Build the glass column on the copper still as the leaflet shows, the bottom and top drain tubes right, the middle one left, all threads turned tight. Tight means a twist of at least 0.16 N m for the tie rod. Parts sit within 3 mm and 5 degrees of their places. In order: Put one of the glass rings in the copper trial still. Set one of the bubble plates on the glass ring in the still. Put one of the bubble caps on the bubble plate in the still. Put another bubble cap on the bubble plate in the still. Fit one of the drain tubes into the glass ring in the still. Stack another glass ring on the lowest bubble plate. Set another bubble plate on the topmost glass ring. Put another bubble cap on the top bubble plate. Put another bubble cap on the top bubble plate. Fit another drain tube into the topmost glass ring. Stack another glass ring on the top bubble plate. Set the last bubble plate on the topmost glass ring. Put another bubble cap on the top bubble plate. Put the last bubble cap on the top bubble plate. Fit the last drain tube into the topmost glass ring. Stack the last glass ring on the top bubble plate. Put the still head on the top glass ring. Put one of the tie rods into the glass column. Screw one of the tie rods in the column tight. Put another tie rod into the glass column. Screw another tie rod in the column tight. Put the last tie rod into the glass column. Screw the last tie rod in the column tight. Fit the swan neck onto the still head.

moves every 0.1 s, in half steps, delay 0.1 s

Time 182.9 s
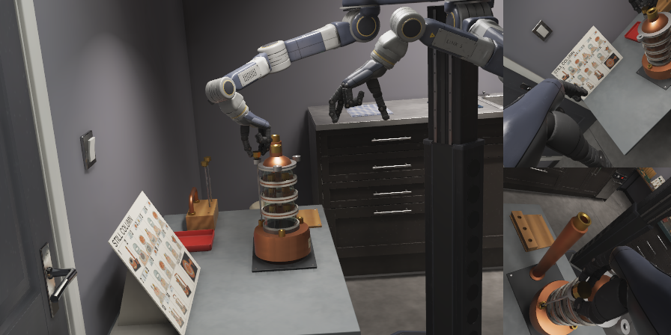C515 R493611715501600500584500555023t515527624i524565626m507565625r490540566l478539560e513543757 L557571615500600500596500472096t515512623i524394624m506394625r490459566l479461560e652550610

R500502503500564500500t503523493i498487496m499490496l501501497e501510524
R502502504500596500500t504522493i498486496m500489496r500500497
R502500504500606500500t504525491i497485495m500487495r500500497l500500498
R503500505500608500500t505528489i497483494m500486494r500500497l500500498e515532594
R503502505500608500500t505531487i497482494m499485494r500500497l500500498
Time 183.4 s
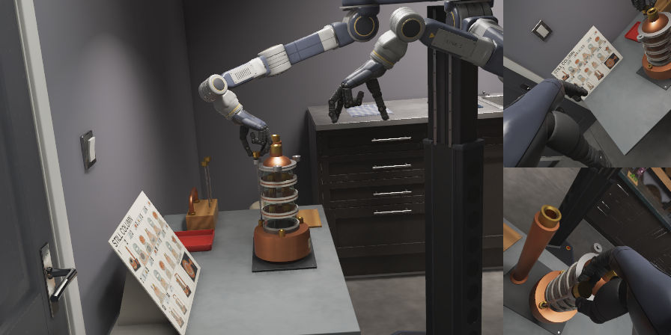C515 R493611715500600500600500505020t514529624i525564625m506564624r490540562l479540556e514548769 L557571615500600500596500472096t515512623i524394624m506394625r490459566l479461560e652550610

R503502505500608500500r500500497l500501498e539538606
R503502505499610502500t505529488i497483494m500486494l500501498
R505502504499608502500t505527489i496484494m501487494r500501498l500501498e558540593
R505502504500608500500t506525491i497485495m500488495l500501498
R505502504500604500500t506524491i497486495m500489495r500501498e556526568
